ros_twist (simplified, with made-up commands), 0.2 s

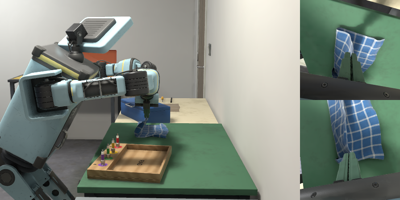R 423 178 114, -3 50 -86, 100 1 -3, 1. L 416 414 113, -3 -35 -94, 100 -1 -3, 2. Base. Camera 506 -1806 557, -3 98 -18, 100 3 0

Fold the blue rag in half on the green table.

right_twist: {linear: {x: 0.172, y: -0.001, z: -0.126}, angular: {x: 0.01, y: 0.24, z: -0.02}}
right_gripper: {position: 0.000}
left_twist: {linear: {x: 0.173, y: -0.002, z: -0.124}, angular: {x: 0.01, y: 0.24, z: 0.01}}
left_gripper: {position: 0.005}
cmd_vel: {linear: {x: 0.000, y: 0.000}, angular: {z: 0.00}}
